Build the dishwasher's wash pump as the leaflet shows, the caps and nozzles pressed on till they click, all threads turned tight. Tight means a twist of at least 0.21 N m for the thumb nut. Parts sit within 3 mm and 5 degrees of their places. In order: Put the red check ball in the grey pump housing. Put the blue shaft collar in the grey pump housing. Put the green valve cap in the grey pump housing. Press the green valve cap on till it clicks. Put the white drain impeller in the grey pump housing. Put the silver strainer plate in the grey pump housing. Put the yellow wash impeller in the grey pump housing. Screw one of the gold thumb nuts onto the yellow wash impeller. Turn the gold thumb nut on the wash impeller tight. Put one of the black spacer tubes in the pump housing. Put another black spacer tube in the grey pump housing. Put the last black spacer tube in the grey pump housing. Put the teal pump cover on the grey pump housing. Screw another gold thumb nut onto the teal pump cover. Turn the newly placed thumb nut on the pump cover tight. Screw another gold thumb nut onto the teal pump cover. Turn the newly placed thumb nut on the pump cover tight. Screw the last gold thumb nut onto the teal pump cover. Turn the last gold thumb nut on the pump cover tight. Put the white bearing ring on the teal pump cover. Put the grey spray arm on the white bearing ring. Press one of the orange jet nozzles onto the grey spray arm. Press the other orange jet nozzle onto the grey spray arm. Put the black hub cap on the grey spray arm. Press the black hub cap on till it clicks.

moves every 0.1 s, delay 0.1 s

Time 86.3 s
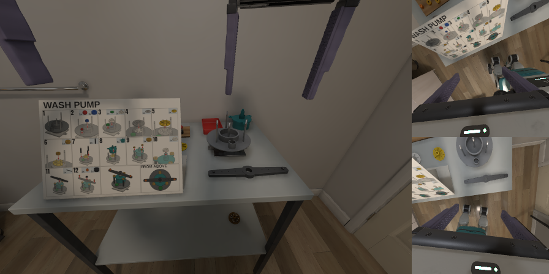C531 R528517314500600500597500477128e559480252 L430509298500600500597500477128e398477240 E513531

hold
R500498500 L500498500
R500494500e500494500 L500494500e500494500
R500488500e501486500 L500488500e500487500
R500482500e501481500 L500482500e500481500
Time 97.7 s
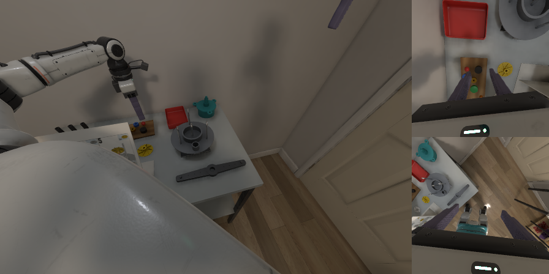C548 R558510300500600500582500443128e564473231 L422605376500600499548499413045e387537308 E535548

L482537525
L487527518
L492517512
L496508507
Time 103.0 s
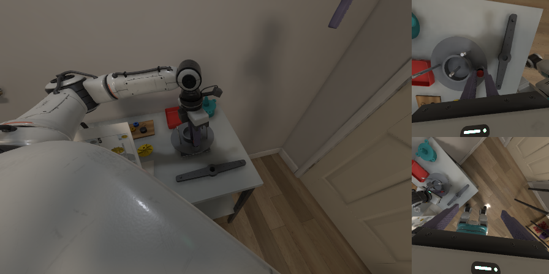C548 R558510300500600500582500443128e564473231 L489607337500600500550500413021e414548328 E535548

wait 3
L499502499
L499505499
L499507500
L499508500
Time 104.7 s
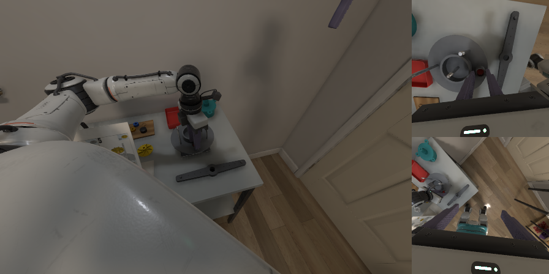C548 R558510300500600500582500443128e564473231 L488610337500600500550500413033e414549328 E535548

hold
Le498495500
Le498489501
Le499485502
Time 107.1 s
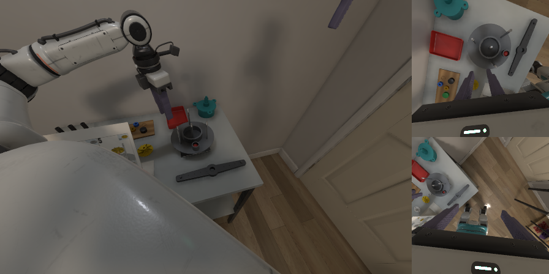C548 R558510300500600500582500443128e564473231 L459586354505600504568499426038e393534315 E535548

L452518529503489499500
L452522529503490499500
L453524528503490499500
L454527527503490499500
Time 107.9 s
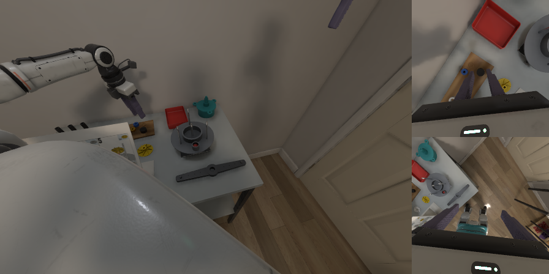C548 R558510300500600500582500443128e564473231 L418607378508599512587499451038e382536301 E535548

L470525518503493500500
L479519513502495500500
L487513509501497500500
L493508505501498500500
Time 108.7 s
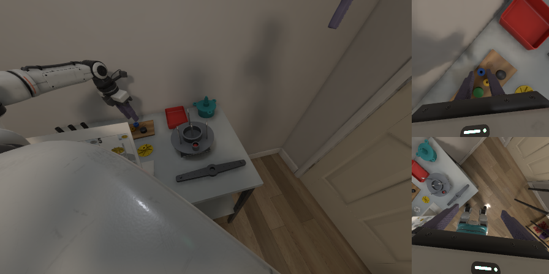C548 R558510300500600500582500443128e564473231 L404618386507598516592500460038e383536303 E535548

L501500500
hold
L501502500
L501506500
L501510499
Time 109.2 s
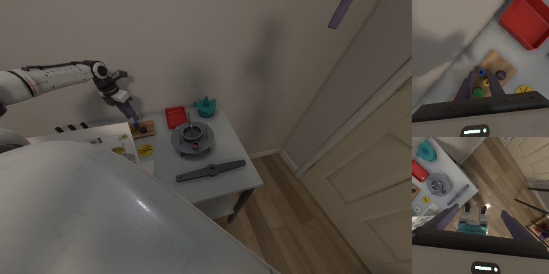C548 R558510300500600500582500443128e564473231 L404618386507598516592500460038e384536304 E535548

L500513499
L500516500
L500518501
L500514500
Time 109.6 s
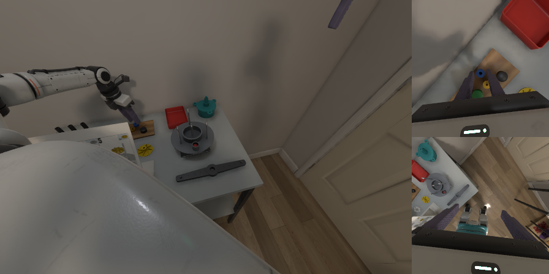C548 R558510300500600500582500443128e564473231 L405624386507598516592500460038e384537305 E535548

L500509500
L500504500
hold
hold
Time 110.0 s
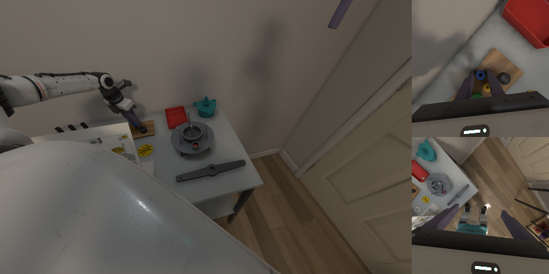C548 R558510300500600500582500443128e564473231 L405628386507598516592500460038e385537306 E535548

L499500500500500500481
hold
L500500500
hold
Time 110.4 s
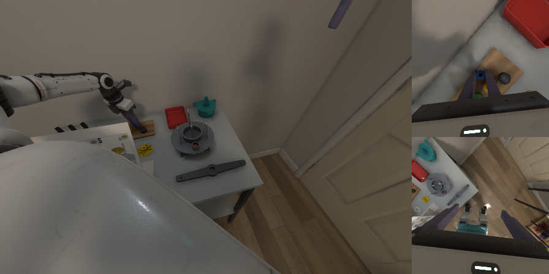C548 R558510300500600500582500443128e564473231 L404628386507598516592500460027e385537306 E535548

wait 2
L500496500500500500490
L500492500
L503488499
L508486497
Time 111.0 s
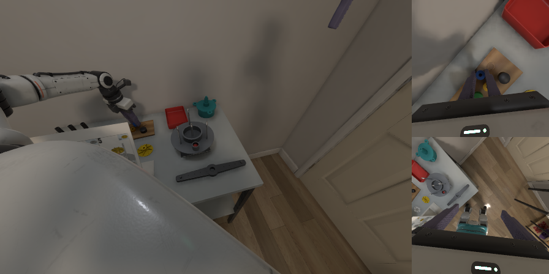C548 R558510300500600500582500443128e564473231 L404627386507598516592500460026e385537305 E535548

L518482493500501500500
L529479489
L539476485500502500500
L546475482499502500500
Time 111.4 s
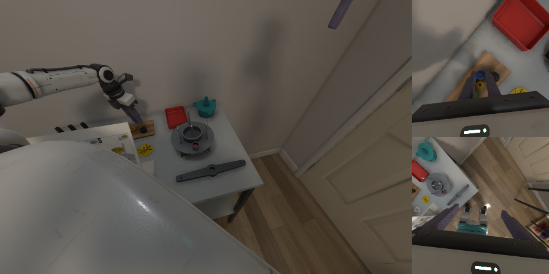C548 R558510300500600500582500443128e564473231 L412619383507598517591500459026e383536303 E535548

L550474481499502500500
L552475480499502500500
L554477479499503499500
L554479480500503499500
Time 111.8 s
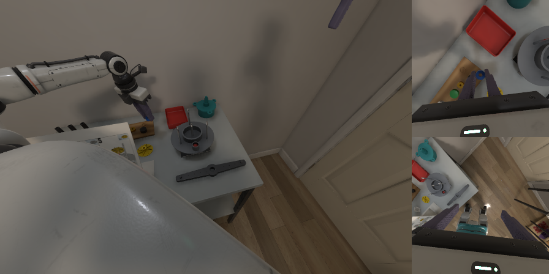C548 R558510300500600500582500443128e564473231 L433608375507598516590501456026e384536304 E535548

L554480480
L555482479499502500500
Re500500499 L555485479499503500500e524499525
L554487479499503499500
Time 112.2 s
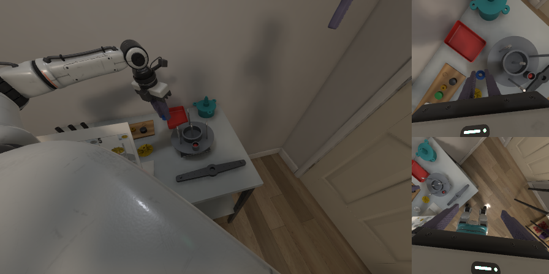C548 R558510300500600500582500443128e564473231 L457599366508598516588501453026e391537312 E535548

L548491481500502499500
L541496484500502500500
L530499489
L520501493
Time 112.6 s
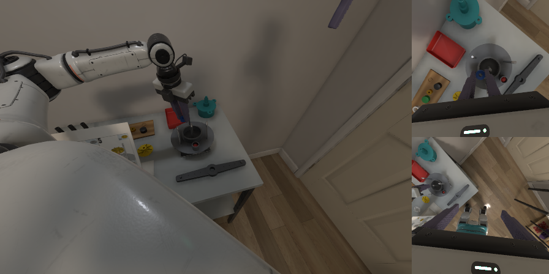C548 R558510300500600500582500443128e564473231 L478595358508598516587501450026e402536322 E535548

L511501496
L505501498
L502500500500501499500
L500500500
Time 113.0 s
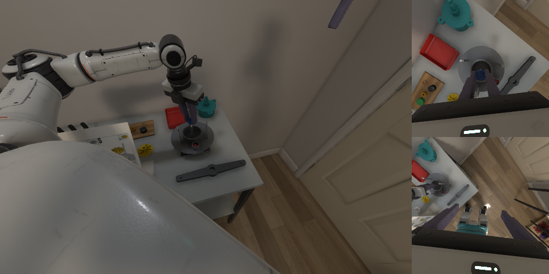C548 R558510300500600500582500443128e564473231 L484595356508598515587500450026e406536325 E535548

hold
hold
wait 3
L500503500
L500506500
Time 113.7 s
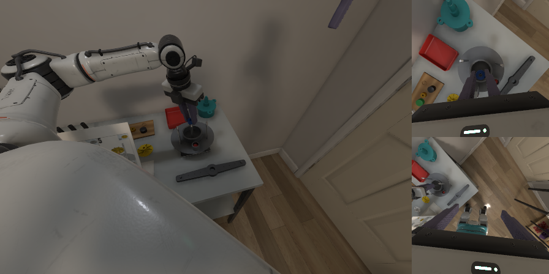C548 R558510300500600500582500443128e564473231 L484595356509598515586500449026e406536325 E535548

L500510500
L500513500
L500517500
L500519500
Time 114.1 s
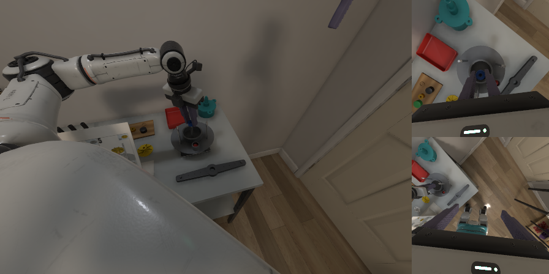C548 R558510300500600500582500443128e564473231 L484599356509598515586500449026e406537325 E535548

L500524500
L500527500
L500525500e500503500
L500521500
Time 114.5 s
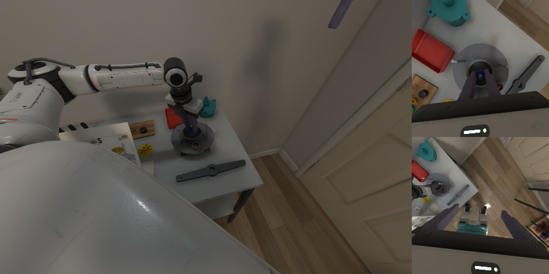C548 R558510300500600500582500443128e564473231 L484609356509598515586500449026e406540324 E535548

L501514500
L500509500
hold
hold
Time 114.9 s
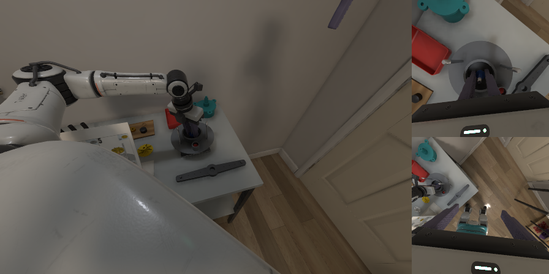C548 R558510300500600500582500443128e564473231 L484616356509598515586500449026e406541325 E535548

L500500500
hold
L500500500500500500512
hold
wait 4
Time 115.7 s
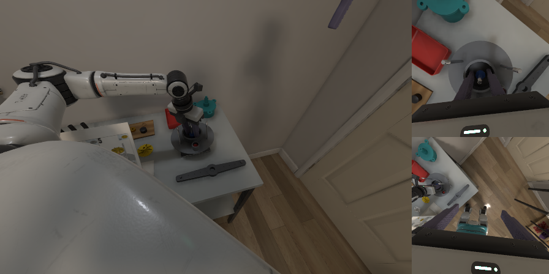C548 R558510300500600500582500443128e564473231 L484616356509598515586500449038e406541325 E535548

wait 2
L500495500
L500488500
L500477500
L500467500
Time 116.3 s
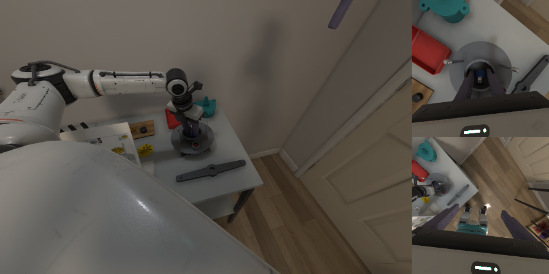C548 R558510300500600500582500443128e564473231 L484614356509598515586500449038e406541324 E535548

L500464500
L499467500
L496476501
L491484502499499501500
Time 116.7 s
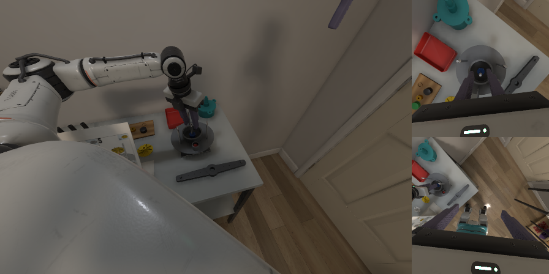C548 R558510300500600500582500443128e564473231 L484600356510598515586500449038e405537324 E535548

L479492503
L466497506498499501510
L452503508497498501500
L442506509497498502500
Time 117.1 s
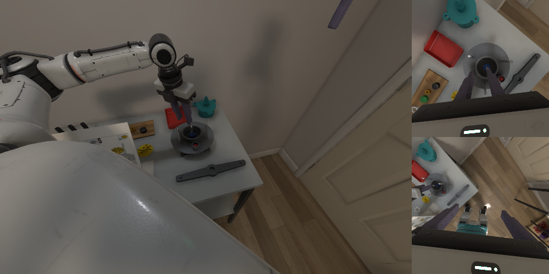C548 R558510300500600500582500443128e564473231 L475595357508599514587500450038e400536321 E535548

L438509510497498502500
L437510510497497502500
L436513510497497502500
L437514510497498502500
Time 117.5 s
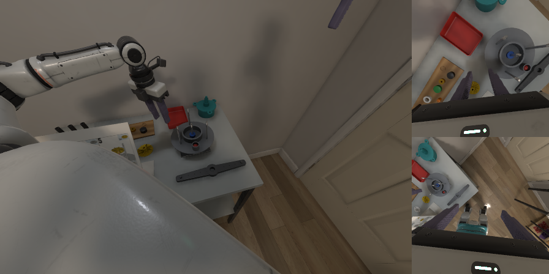C548 R558510300500600500582500443128e564473231 L449599362506599509589499454048e387536308 E535548

L437516511497498502500
L438518510497498502500e489501484
Re500500500 L439520510498498502500e493502488
L441521510498498502500e496501493
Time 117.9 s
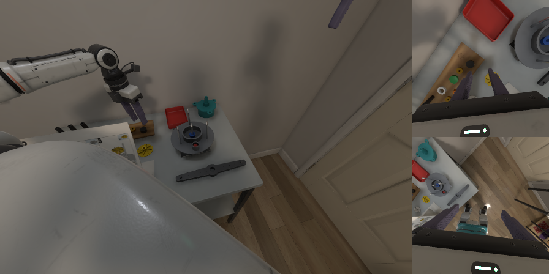C548 R558510300500600500582500443128e564473231 L421605366503600504590499456048e380534299 E535548

L447522509498498502500
L455522507498498502500
L468517506499499502500
L480512504499499502500
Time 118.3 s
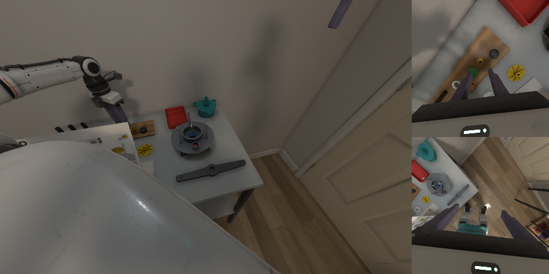C548 R558510300500600500582500443128e564473231 L398615370502600501591499459048e379535297 E535548

L490507502
L495503500
hold
hold
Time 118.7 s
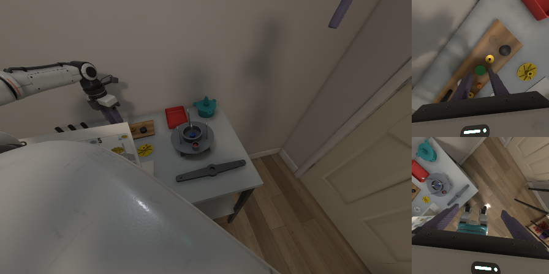C548 R558510300500600500582500443128e564473231 L392618371500600500592500460048e380535298 E535548

hold
L499502500
L498505499
L498509499
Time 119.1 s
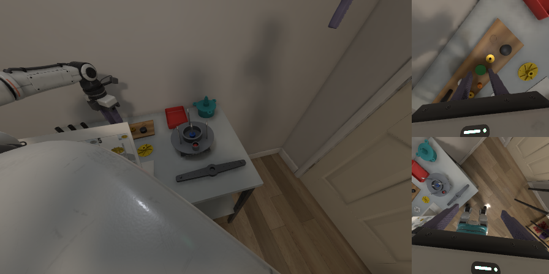C548 R558510300500600500582500443128e564473231 L392619370500600500592500460048e380535298 E535548

L499512500
L500516500
L500518500
L500515500
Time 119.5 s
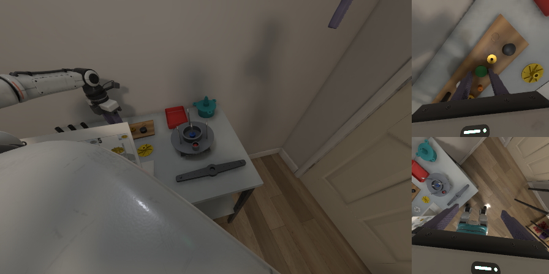C548 R558510300500600500582500443128e564473231 L391625370500600500592500460048e381535299 E535548

L500509500
L500504500
hold
hold
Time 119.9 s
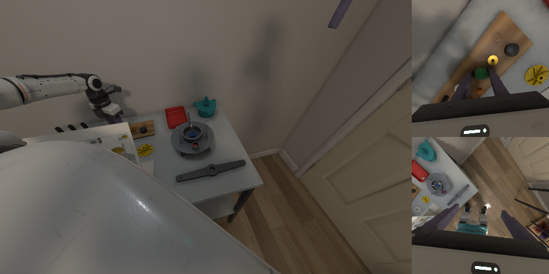C548 R558510300500600500582500443128e564473231 L391628370500600500592500460048e381536300 E535548

L500500500500500500474
hold
L500501500
hold
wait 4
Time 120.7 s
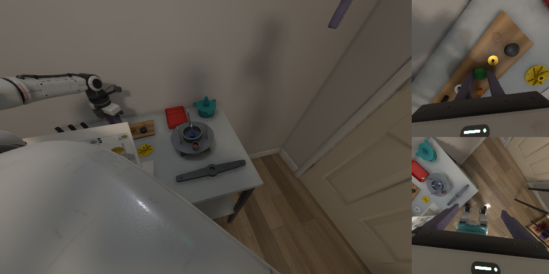C548 R558510300500600500582500443128e564473231 L391628370500600500592500460037e381536300 E535548

L500497500
L501492499
L504486499
L508482497
L518476494
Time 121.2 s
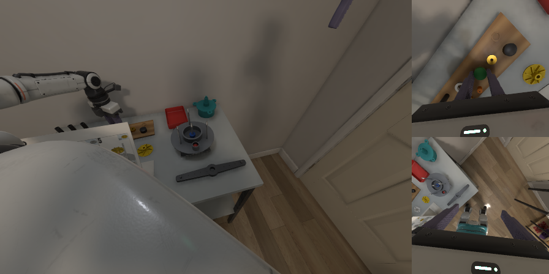C548 R558510300500600500582500443128e564473231 L392625370500600500592500460037e381535299 E535548

L528470491500499500500
L536465487500498500500
L542462485499498499500
L545461484499498499500e500502501
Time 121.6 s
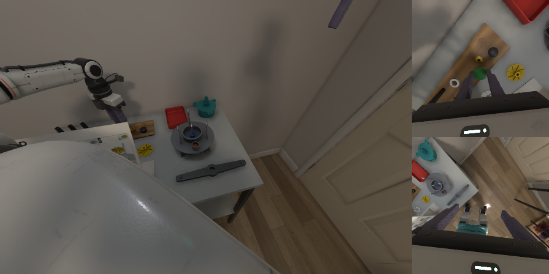C548 R558510300500600500582500443128e564473231 L403613366499600501592501461037e379534296 E535548

L547463484499498500500e503504508
L549465484499498500500
L550467483499498499500
L551469482499498499500
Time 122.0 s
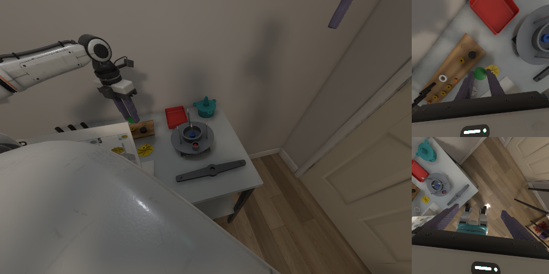C548 R558510300500600500582500443128e564473231 L423596359499600501593501464037e380535298 E535548

L553472481499498499500
L555476481499498500500
L556480481499498500500
L556487481500497499500
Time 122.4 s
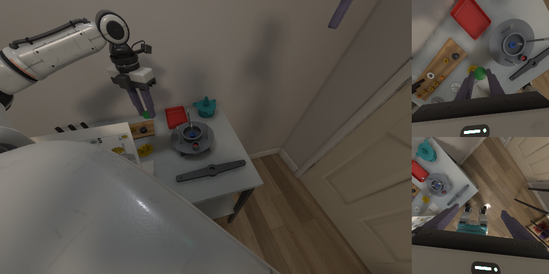C548 R558510300500600500582500443128e564473231 L446584351500600500594501467037e387535308 E535548

L556495480500497499500e532496528
L553507481e532497526
L548517484499498499500e530501522
L540530486499498499500e526506517
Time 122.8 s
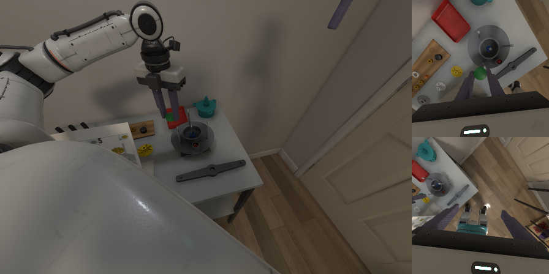C548 R558510300500600500582500443128e564473231 L470582343499600501596501470037e401534321 E535548

L533539488500498499500e522509513
L525542491
L517540495
L510532497
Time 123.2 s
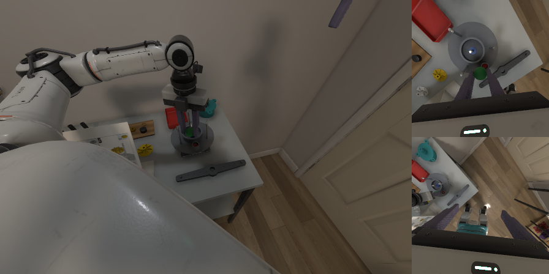C548 R558510300500600500582500443128e564473231 L485597338499600500596500473037e411537328 E535548

L505523498
L502513499
L501505500
hold
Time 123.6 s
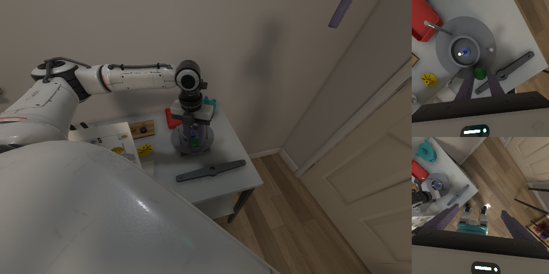C548 R558510300500600500582500443128e564473231 L488607337500600500596500473037e413541329 E535548

L500500500
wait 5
L500503501
L500506501500499501500
L500507500
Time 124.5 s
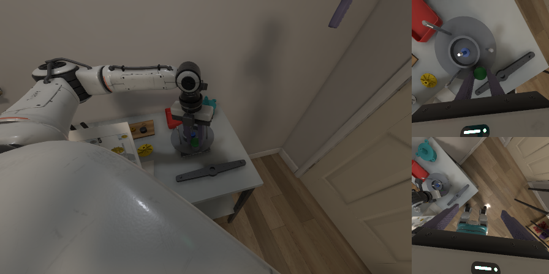C548 R558510300500600500582500443128e564473231 L488609337500600500596500473037e413541329 E535548

L500505500500500500500
L500503500
hold
hold
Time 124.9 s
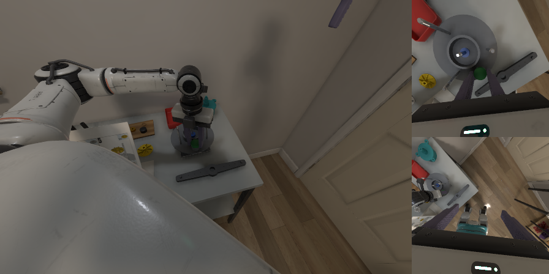C548 R558510300500600500582500443128e564473231 L488611337500600500596500474037e414542329 E535548

hold
L500501500
L500503500
L500505500
L500506500
L500507500
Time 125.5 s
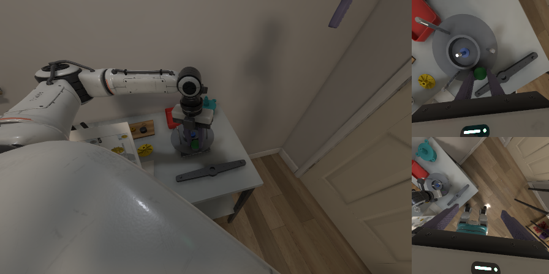C548 R558510300500600500582500443128e564473231 L488612337500600500596500474037e414542329 E535548

L500509500
L499510500
hold
hold
L499507500
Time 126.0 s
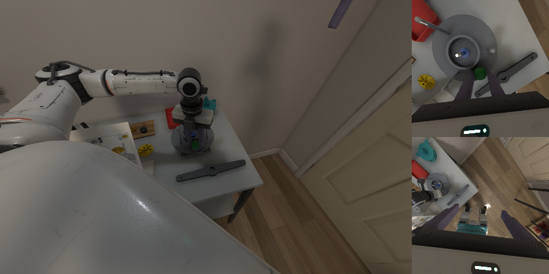C547 R558510300500600500582500443128e564473231 L488612337500600501596500474037e414542329 E535548

L499505500
L499503500
L499500500
hold
hold
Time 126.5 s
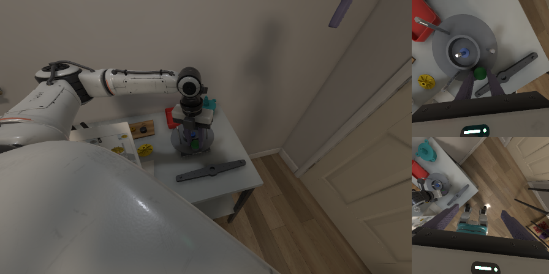C548 R558510300500600500582500443128e564473231 L488611337500600500596500474037e414542329 E535548

L500500500
hold
L500500500500500500511
hold
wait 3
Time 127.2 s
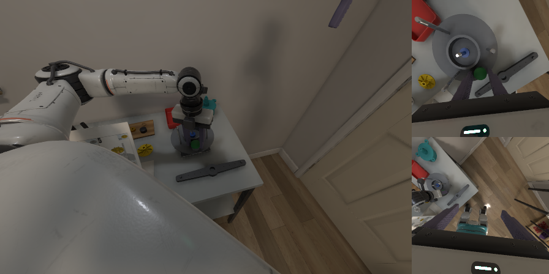C548 R558510300500600500582500443128e564473231 L488612337500600500596500474048e414542329 E535548

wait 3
L500496500
L500492501
L501491501
L501492501
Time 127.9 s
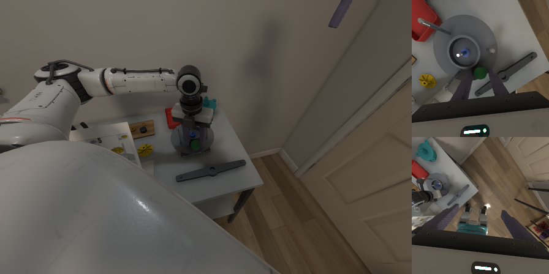C548 R558510300500600500582500443128e564473231 L488610337500600500596500474048e414542329 E535548

L500495501
hold
L500500500
L500500500500500500460
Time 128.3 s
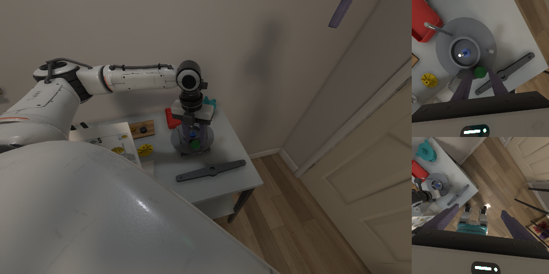C548 R558510300500600500582500443128e564473231 L488608337500600500596500474048e414541329 E535548

L500500500500500500460
L500500500500500500460
hold
L500500500500500500473
hold
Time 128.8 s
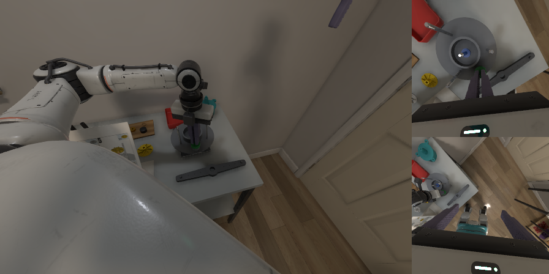C548 R558510300500600500582500443128e564473231 L488607337500600500596500474006e414541329 E535548

hold
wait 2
L500502500
L500503500
L500504500
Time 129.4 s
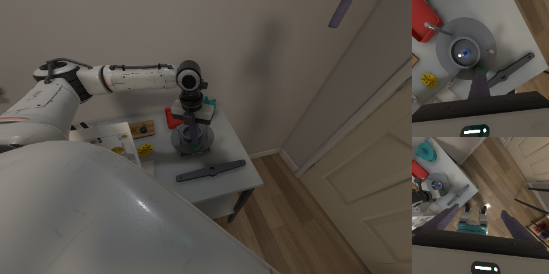C548 R558510300500600500582500443128e564473231 L488608337500600500596500474000e414541329 E535548

L500505500
L500507500
L500509500
L500511500
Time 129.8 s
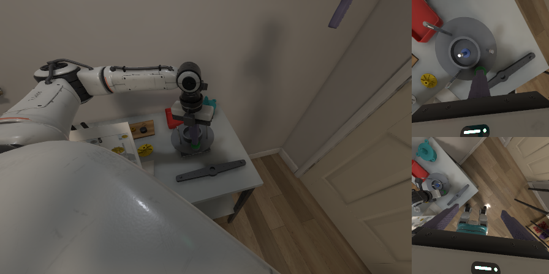C548 R558510300500600500582500443128e564473231 L489608338500600500596500474000e414542329 E535548

L500514500
L500516500
L500517500
hold
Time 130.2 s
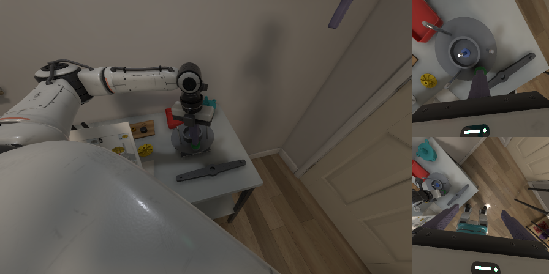C547 R558510300500600500582500443128e564473232 L489609338500600501596500474000e414542330 E535548

hold
hold
L500513500
L500509500
L500504500e500497500
